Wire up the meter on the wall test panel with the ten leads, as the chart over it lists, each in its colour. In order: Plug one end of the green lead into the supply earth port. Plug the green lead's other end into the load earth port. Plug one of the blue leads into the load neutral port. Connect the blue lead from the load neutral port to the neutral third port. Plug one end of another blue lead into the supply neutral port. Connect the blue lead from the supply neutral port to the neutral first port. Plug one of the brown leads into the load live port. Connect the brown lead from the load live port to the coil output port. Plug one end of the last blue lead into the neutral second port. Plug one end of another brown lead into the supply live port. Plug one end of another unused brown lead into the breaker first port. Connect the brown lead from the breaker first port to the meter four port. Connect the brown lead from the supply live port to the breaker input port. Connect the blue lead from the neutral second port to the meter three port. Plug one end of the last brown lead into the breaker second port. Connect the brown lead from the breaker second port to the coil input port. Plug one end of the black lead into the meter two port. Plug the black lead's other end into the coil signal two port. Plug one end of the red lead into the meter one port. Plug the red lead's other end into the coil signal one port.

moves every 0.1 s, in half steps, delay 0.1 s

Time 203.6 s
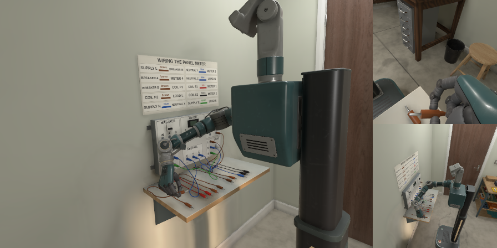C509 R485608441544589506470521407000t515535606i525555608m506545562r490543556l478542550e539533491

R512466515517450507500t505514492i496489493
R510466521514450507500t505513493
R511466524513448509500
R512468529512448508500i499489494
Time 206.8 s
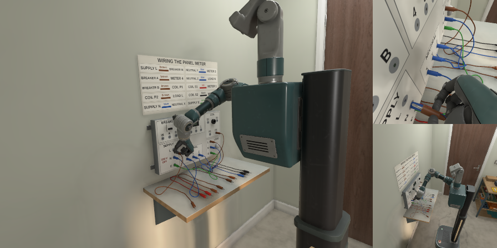C509 R482582499444580521572535560001t519535606i520556608m506545563r490543556l478542551e556498501

R496494509493494493500
R497498505
hold
hold
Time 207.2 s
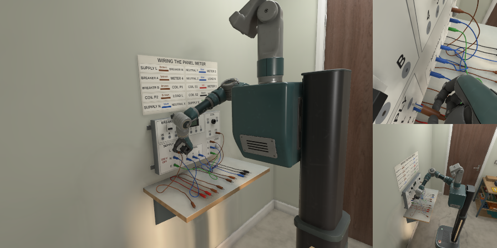C509 R481581501446583516571535561001t519535606i520556608m506545563r490543556l478542551e557498502

R501498496
hold
R498498499
R497498501
R497498501
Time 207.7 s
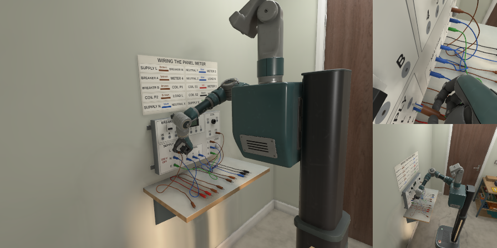C509 R481581501446583516571535561001t519535606i520556608m506545563r490543556l478542551e557498502

R496498502500502500500
R496496502
R498494503
R497492505505502503500
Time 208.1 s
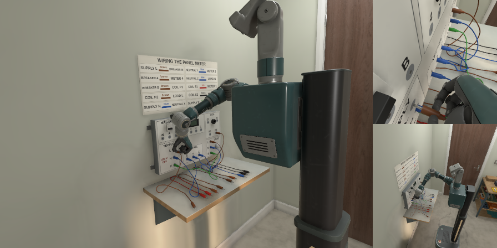C509 R481581502447583516572535560001t519535606i520556608m506545563r490543556l478542551e557498502

R497492505511504509500
R494496506517508514500e490492493
R489498509521510516500t502514492i502486491e482498491
R485498509514508512500t502517490i502484489
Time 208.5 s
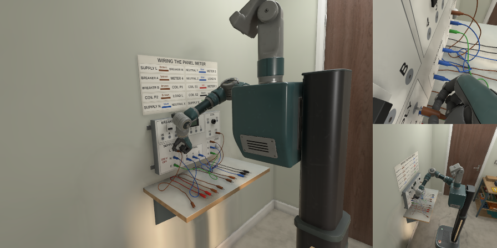C509 R480579504442578523572535560001t518535606i520557609m506545563r490543556l478542551e556497501

R487498508507504504500t503519489i504482488
R489494509503502502500t503521487i504480485
R485496512t504523486i505478484
R484496513t505524485i506477483
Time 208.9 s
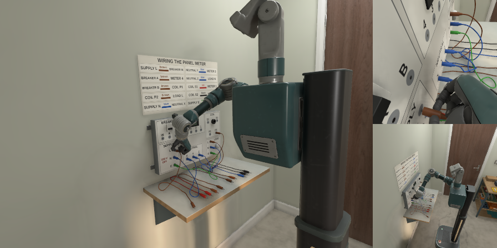C509 R478579505440574530572534560001t517535606i518557609m506545563r490543556l478542551e554497500

R482496512
R482496512i506477482
R480496516
R478496519
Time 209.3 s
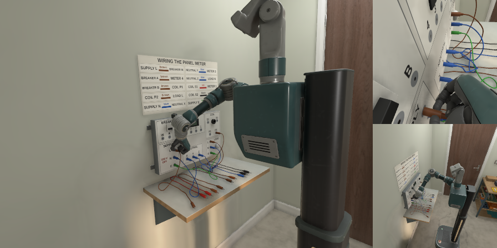C509 R478579506440574530572534560001t516536606i518557609m506545563r490543556l478542551e554498500

R477496521t505523485
R477498521
R481498518
R493500507
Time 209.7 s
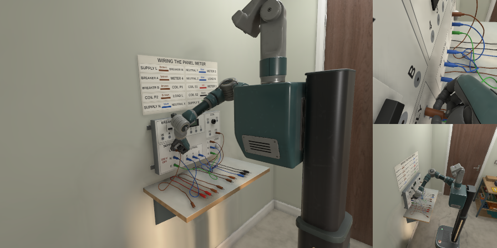C509 R477579507440574531573534560000t514536605i518558609m506545563r490543556l478542551e553498500

R504502498
R505502496
hold
hold
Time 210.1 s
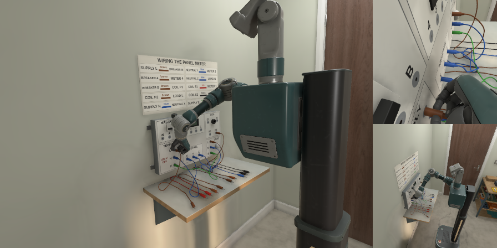C509 R477579507439573531572535560000t515536605i518558609m506545563r490543556l478542551e554498501

Rt504518490i504481488
Rt501506497i501493497
R500502500t500499500i500501500
Rt500499500
Rt500498500i500502500
Rt500497500i500502500
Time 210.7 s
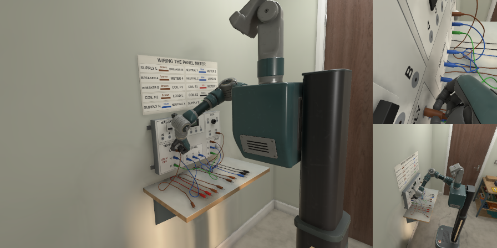C509 R477579507439573531572535560002t515535605i518559609m506545563r490543556l478542551e554498501

Rt500494500i499507499m500499502r500499501l500499501
Rt501492502m500499505r500500503l501498504
Rt502494501m500500506r500499504
Rt502499501i500501500m500500506r500497505l501498505
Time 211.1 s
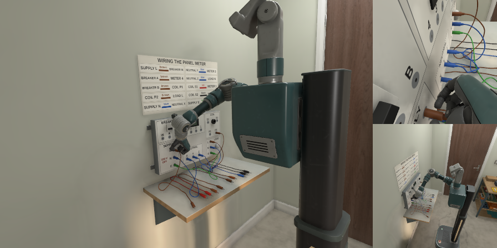C509 R477579507439573531572535560011t515529606i517565608m506544565r490543557l478541552e554498501

Rt501502500m500500506r500498505l500500503
R501498496m500500502r500499504l500500503
R502498494t500498500i500503500m500500503r500501503
R507492493t500492500i499509500m499500503r500500502
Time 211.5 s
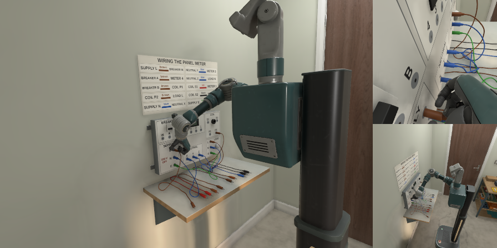C509 R478579507439573531572535560013t517528607i517566608m507544571r490540563l478540557e554498501

R511484491500502500500t499490500i499510499m499499505r500500502l501500501
R517480485497506498500m500499502
R522480478492512497500
R529484471487522494500m500500499l500499501
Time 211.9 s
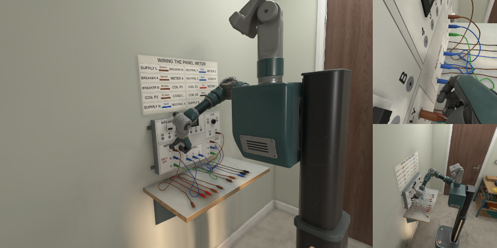C509 R480577505440574531573535558026t516518607i517576607m506543576r490541566l479540559e556496501

R534492460481530492500
R538498453477536492500
R542502451473540494500
R545506450472542499500e512508508
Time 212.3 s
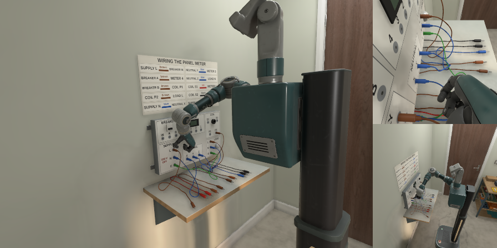C509 R488575498451581532585537537028t516518607i516576607m506543575r490541566l478539560e557495501

R545512450473544501500
R544516452476546503500
R543522456478548505500
R544526459481548507500
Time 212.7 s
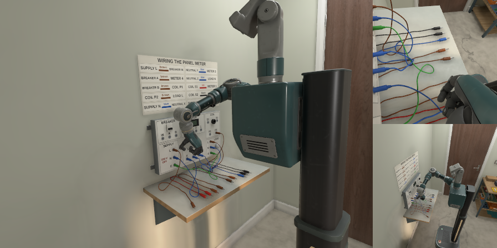C509 R498578487460586531591542499028t516518607i516576607m506543575r490541566l478539560e560498503

R544532459484548506500
R540536461486550503500
R539542463487550501500
R535546465488550500500
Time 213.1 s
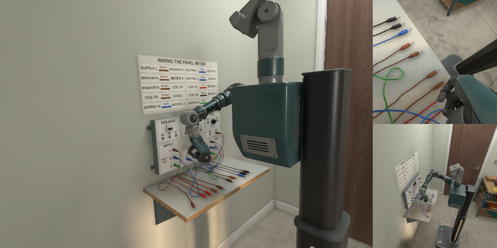C509 R508585479468589534581544461028t516518607i516576607m506543575r490541566l478539560e566504507

R531548470487550494500
R526550474484548492500
R522552478481546490500
R517550485476542489500
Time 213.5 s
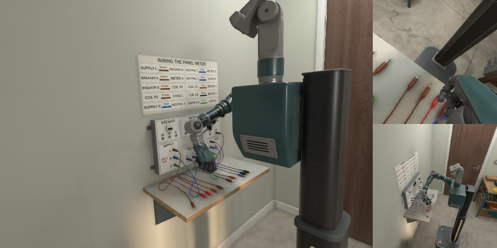C509 R515595473484593534562536430028t516518607i516576607m506543575r490541566l478539560e570513509

R514548490473538490500
R510542492471534490500
R506536494472528491500
R503528499476522493500
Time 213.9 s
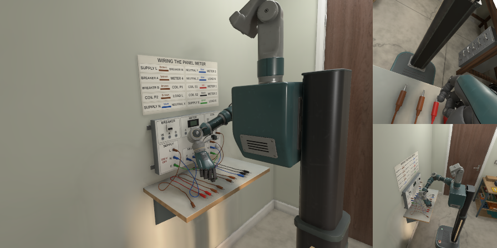C509 R519606470500598517540516410028t516518607i516576607m506543575r490541566l478539560e575523509

R502522501479518496500
R501512498487510498500
hold
hold
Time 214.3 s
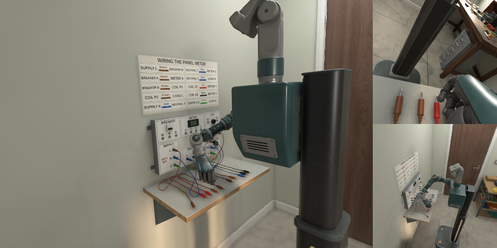C509 R520611470505600502528500404028t516518607i516576607m506543575r490541566l478539560e578530509

R507508493500502500500
R516518487500504500500
R520524484500506500500e512506500
R520524484500506500500
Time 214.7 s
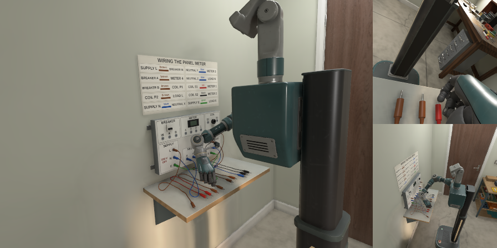C509 R522613468505600501526500403028t516518607i516576607m506543575r490541566l478539560e580531509

R515522488
R508520491502502501500
R503520495
R502518497500500500500
